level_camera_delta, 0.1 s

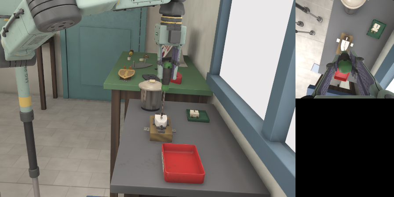R 73 201 793, 0 100 0, 95 0 30, 28. Base. Camera 1123, 2 35 94, 100 -6 0

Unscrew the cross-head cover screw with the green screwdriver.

R501500498500559500491 B500500500
